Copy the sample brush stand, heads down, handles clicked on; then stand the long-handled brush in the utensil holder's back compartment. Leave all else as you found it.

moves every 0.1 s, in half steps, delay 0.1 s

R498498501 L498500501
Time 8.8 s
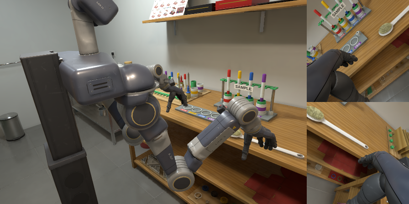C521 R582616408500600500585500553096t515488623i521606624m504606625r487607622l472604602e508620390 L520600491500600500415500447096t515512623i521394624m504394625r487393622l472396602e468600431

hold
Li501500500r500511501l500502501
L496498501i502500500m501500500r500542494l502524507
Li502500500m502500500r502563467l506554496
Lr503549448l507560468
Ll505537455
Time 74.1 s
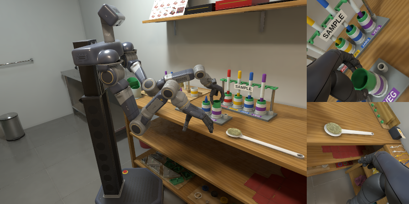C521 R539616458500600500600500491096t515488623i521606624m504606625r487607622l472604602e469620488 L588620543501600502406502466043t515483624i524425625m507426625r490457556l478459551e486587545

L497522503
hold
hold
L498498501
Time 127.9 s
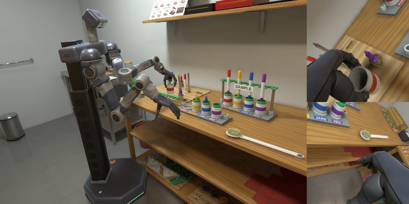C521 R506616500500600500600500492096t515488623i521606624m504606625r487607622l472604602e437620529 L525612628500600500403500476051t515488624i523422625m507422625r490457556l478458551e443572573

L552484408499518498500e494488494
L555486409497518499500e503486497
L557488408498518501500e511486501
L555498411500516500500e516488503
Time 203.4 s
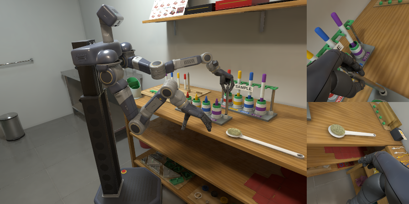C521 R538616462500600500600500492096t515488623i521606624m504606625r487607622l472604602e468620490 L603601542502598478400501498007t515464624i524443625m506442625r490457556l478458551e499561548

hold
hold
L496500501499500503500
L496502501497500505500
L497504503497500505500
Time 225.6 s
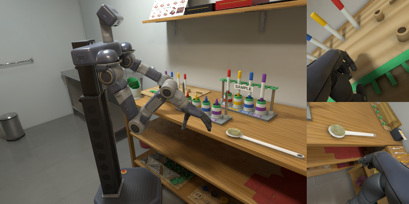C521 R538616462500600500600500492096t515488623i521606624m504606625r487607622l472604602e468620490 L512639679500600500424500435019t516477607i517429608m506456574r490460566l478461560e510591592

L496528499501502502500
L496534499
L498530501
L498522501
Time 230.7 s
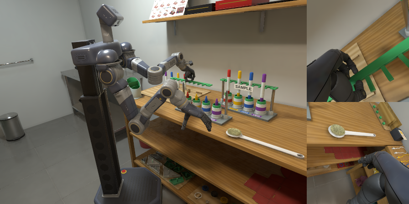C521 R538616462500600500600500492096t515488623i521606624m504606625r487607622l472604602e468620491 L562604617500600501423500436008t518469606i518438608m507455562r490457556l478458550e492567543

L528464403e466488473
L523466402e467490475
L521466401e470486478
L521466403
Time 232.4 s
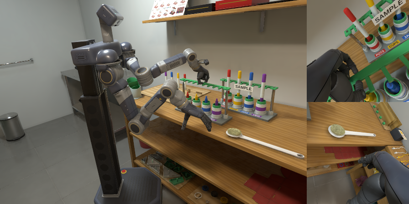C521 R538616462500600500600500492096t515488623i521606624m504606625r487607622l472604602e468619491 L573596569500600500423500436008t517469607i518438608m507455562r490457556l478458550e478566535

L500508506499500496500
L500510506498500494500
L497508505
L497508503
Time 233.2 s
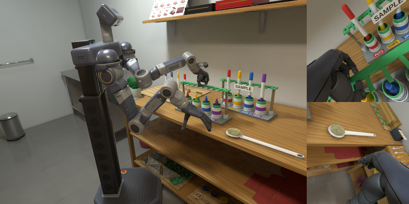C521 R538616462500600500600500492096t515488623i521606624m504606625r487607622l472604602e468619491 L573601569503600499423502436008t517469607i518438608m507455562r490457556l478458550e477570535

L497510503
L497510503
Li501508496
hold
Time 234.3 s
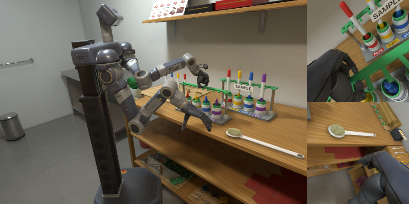C521 R538616462500600500600500492096t515488623i521606624m504606625r487607622l472604602e468619491 L573603569503600500423502436011t517471607i518436608m507455562r490457556l478458550e477571536

L499484503t499506500i499493499m500501505r500500503l501503503
L497474503m500501506r500501505l500501504
L497468503t500502500m500500506r500503505l501501506e505480496
L499468503m500500506r500502505e505478496
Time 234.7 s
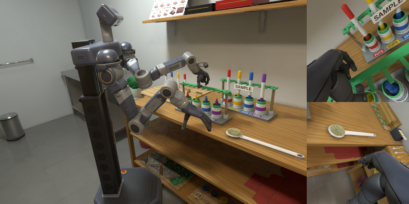C521 R538616462500600500600500492096t515488623i521606624m504606625r487607622l472604602e468620491 L573599569503600500423502436020t516478607i517429607m507456568r490458560l478460554e477568535

L498478501m500501505r500501504l500500503
Lr500500502l500500502
Lr500500502
Lr500500502
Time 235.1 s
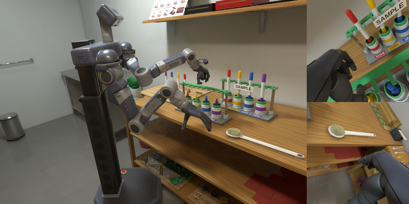C521 R538616462500600500600500492096t515488623i521606624m504606625r487607622l472604602e468619491 L573596569503600500423502436020t517478607i517428607m507457574r490460565l478460559e478566535

Li500500501
Lt501502504i500497506m499500505
Lt501510513i501486515m499496522
Lt502523517i502474516m498474543
Lt498529511i504472508m500451542l501501501
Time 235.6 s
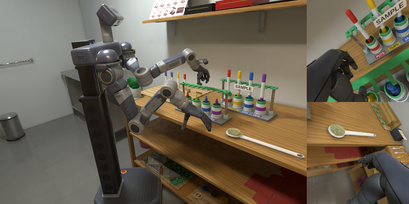C521 R538616462500600500600500492096t515488623i521606624m504606625r487607622l472604602e468620491 L573596569503600500423502436043t518489620i517411623m505452600r490460566l478460559e478566535

Lt498523503i506485502m500451526
Lt497511499i505493499m502465507
Lt499504499m501480501
hold
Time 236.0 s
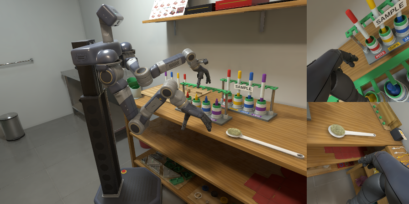C521 R538616462500600500600500492096t515488623i521606624m504606625r487607622l472604602e468620491 L573596569503600500423502436096t515511623i523395625m506398625r490460566l479461560e478566535

L497496505t500496501i500505501m500506500
L497476518t500489502i500512501m500511500
L496456535t500486501m500511500
L493454563t500488500i501506499m500512500
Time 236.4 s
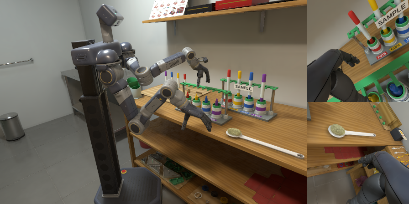C521 R538616462500600500600500492096t515488623i521606624m504606625r487607622l472604602e468619491 L573591573503600500423502436080t515501625i523407626m506405626r490460566l479461560e479564535

L490466592t500491500i501507499m500512500e531474511
L488482607t500490500i500509500m500512500e537474516
L488492611t500489500i500510500m500512500e540480521
L488498611t500491500i500511500m500511500
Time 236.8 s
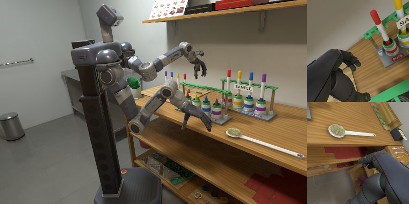C521 R538616462500600500600500492096t515488623i521606624m504606625r487607622l472604602e468620491 L571586594503600499423502436055t515488625i524417626m506421626r490460566l479461560e487559538

L489502611t500491500i500511500m500506500
L489502611t500500499i500501499m500502499e555484541
L488502611501500502500t500495499i500502499m500505499r500500498l500500499e554484544
L488502611t499500500i500501500m501500500r500500499l500499500e557482553
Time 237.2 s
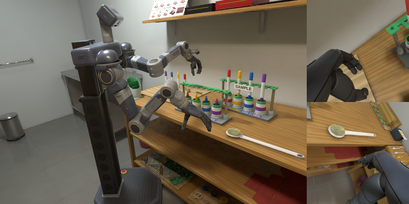C521 R538616462500600500600500492096t515488623i521606624m504606625r487607622l472604602e468620490 L570587618502600500423501436042t515482624i524424625m506428625r490460566l479461560e499555547

L488502611t500496500i500505500m500501500l500500499
L489502611t500498500i500502500m500499500r500500501l500500501
L489502611t500497500m500502500l500501500e554486575
L489502609t500493499i499502500m500503499r500500499l500500499e549484579
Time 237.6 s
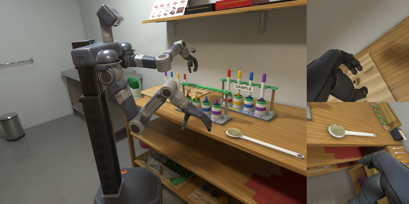C521 R538616462500600500600500492096t515488623i521606624m504606625r487607622l472604602e468620490 L568588643501600499423501436036t515479624i524428625m506429625r490460566l479461560e511552561

L489502609t500498500i500501500m500501500r499500500l501500500e545486582
L487502609t500501500m500498500r500500501l500500501e539492588
L487500609r500500501l500500501e534496592
L489502609501500502500e526496594
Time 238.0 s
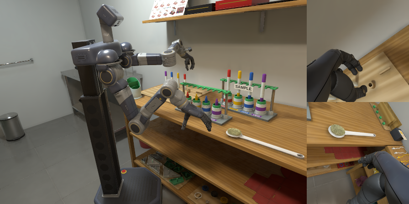C521 R538616462500600500600500492096t515488623i521606624m504606625r487607622l472604602e468619491 L566588667501600499423501436034t515477624i524429625m506428625r490460566l479461560e520549581

Re498498501 L489504609e519492597
L487506609e511494599
L488510607502498499500e504502597
L490522598e497512589
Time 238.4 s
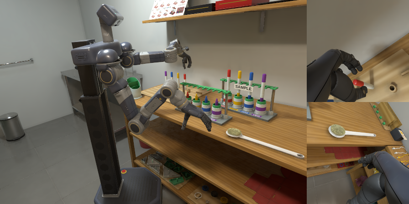C521 R538616462500600500600500492096t515488623i521606624m504606625r487607622l472604602e468620491 L564590691500600500423500436035t515478624i524429625m506428625r490460566l479461560e523548603

L491536583e494516580
L492544553e493520551
L496542520
L499526503
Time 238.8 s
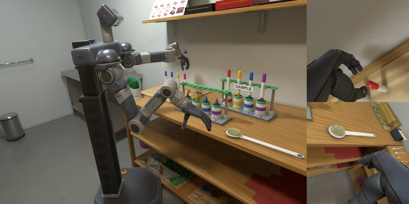C521 R538616462500600500600500492096t515488623i521606624m504606625r487607622l472604602e468620490 L563599704500600500423500436035t515478624i524429625m506428625r490460566l479461560e522552615

hold
L497498497
hold
hold
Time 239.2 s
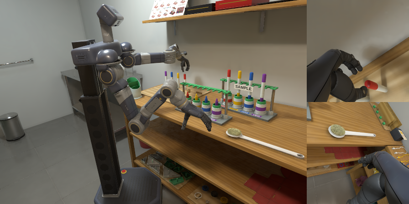C521 R538616462500600500600500492096t515488623i521606624m504606625r487607622l472604602e468620490 L563600703500600500423500436035t515478624i524429625m506428625r490460566l479461560e522553615

hold
hold
L497496497
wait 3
L494518496
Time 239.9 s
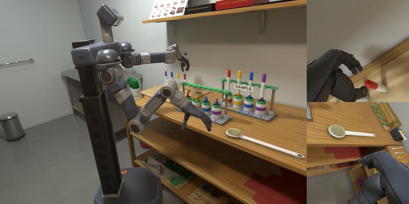C521 R538616462500600500600500492096t515488623i521606624m504606625r487607622l472604602e468620490 L563600703500600500423500436035t515478624i524429625m506428625r490460566l479461560e522553614

L491540492
L492552494
L495552497
L497544499e498518501
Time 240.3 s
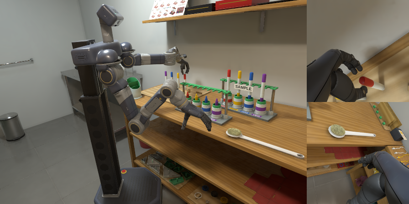C521 R538616462500600500600500492096t515488623i521606624m504606625r487607622l472604602e468620490 L562609702500600500424500436035t515478624i524429625m506428625r490460566l479461560e522558613

L497532499
L497514499
hold
hold
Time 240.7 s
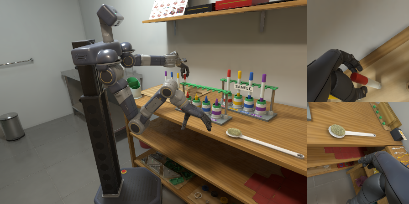C521 R538616462500600500600500492096t515488623i521606624m504606625r487607622l472604602e468620490 L562615702500600500423500436035t515478624i524429625m506428625r490460566l479461560e522560613

Lt500496500i500503500m500503500
Li500504500m500504500
Lt500496500i500504500m500504500
Lt500496500i500504500m500504500
Li500504500m500504500
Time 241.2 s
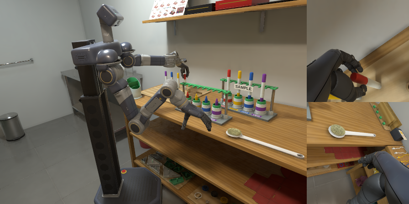C521 R538616462500600500600500492096t515488623i521606624m504606625r487607622l472604602e468620490 L562615702500600500423500436026t515474624i524433625m506432625r490460566l479461560e522560613

Lt500497500i500504500m500504500
Lt500497500i500504500m500504500
Lt500496500i500504500m500504500
Li500505500m500504500
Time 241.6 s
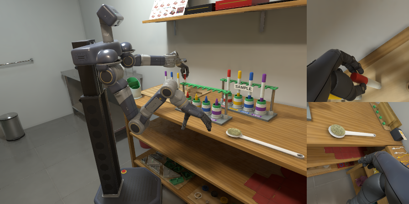C521 R538616462500600500600500492096t515488623i521606624m504606625r487607622l472604602e468620490 L562615702500600500423500436018t515470624i524438625m506437625r490460566l479461560e522560613

Lt500501500i500505500m500504500
Lt500496499i499501499m500501499
Lt501488497i499503498m500503498r500500497l500499498
Lt502483495i499504498m500504498l501500497
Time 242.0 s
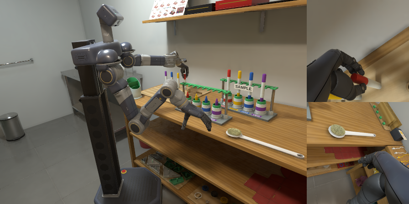C521 R538616462500600500600500492096t515488623i521606624m504606625r487607622l472604602e468620490 L562615702500600500423500436016t515470624i524440625m506439625r490460566l478461560e522560613

Lt501488497r500500497l501499497
L497494499r500500497l501499497
L497472499i499506498m500506498r500500497
L498448494r500500497l500500498
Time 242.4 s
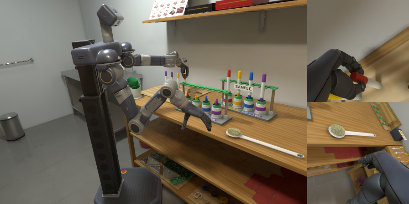C521 R538616462500600500600500492096t515488623i521606624m504606625r487607622l472604602e468620490 L562614702500600500423500436014t515468624i524440625m506439625r490460562l479460556e522559613

L495438466r500500497l500500498
L492438435500502500500e509468436
L491444413500506500500t501488496r500499497l500499498e506470422
L490452404500510500500t501487496i499507498m499507497l500499498e501476418
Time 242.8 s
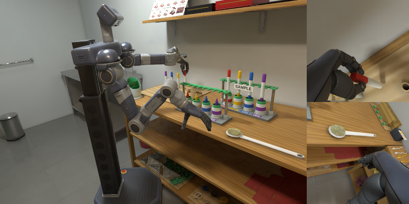C521 R538616462500600500600500492096t515488623i521606624m504606625r487607622l472604602e468620490 L561601693500600500423500436014t515468624i524440625m507439625r490460559l479460553e523553601

L490456402500512500500t501485495i498507498m499508497e496480417
L488460403498514501500t501484495i498508498r500499499l500499499e491482419
Re496496501 L488460405498516501500e486482423
L488458405500516500500r499499499e480480426
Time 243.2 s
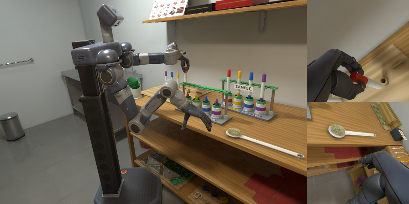C521 R538616462500600500600500492096t515488623i521606624m504606625r487607622l472604602e467619491 L559592672501600500417501444013t515467624i524440625m506439625r490459557l478458551e521548583

L490460402501516502500e475482422
L490460402499516503500e470480428
L490458404498514501500e466484427
L488460405498514501500e463490432
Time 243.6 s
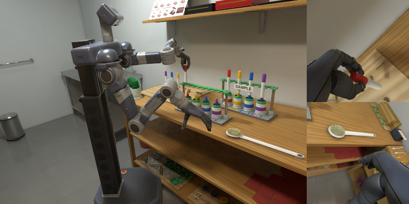C521 R538616462500600500600500492096t515488623i521606624m504606625r487607622l472604602e468620490 L557584651500600500411500454013t515467624i524440625m506439625r490458556l478458551e514545566

L490458404500516500500e457484432
L488460405500516500500e454488437
L488460405498516501500e451488440
L491460406498516501500e448488443
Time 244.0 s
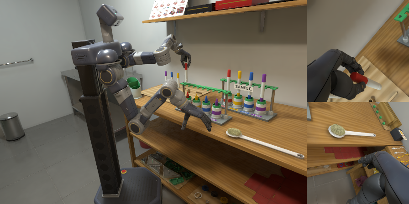C521 R538616462500600500600500492096t515488623i521606624m504606625r487607622l472604602e468619491 L555574630501600501407501464013t515467624i524440625m506439625r490458556l478458551e503542552

L491460406500514500500e445494446
L489458407500514500500e444496451
L488462405498514501500e447498458
L490466404498512501500e443500460
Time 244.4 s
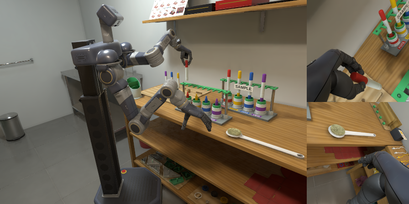C521 R538616462500600500600500492096t515488623i521606624m504606625r487607622l472604602e468620490 L552566609501600500403501475013t515467624i524440625m506439625r490458556l478458551e491541541

L491476408501510502500
L489490415501508502500
L494510441
L496524468
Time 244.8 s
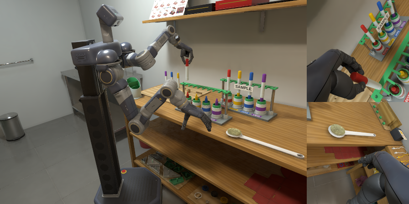C521 R538616462500600500600500492096t515488623i521606624m504606625r487607622l472604602e468620490 L550562589500600501402500482013t515467624i524440625m506439625r490458556l478458551e479545534

L496520489
hold
L499500503497500499500
hold
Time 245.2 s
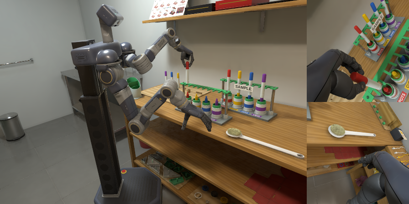C521 R538616462500600500600500492096t515488623i521606624m504606625r487607622l472604602e468620490 L550566586500600500402500482013t515467624i524440625m506439625r490458556l478458551e478547533

hold
L497498503
hold
L497498505
L497500505
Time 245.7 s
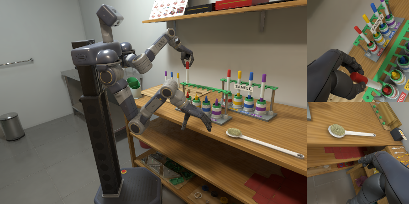C521 R538616462500600500600500492096t515488623i521606624m504606625r487607622l472604602e468620490 L550565586500600500402500482013t515467624i524440625m506439625r490458556l478458551e478547533

L497500505
hold
hold
L492508502501500497500
L488518502e485512492
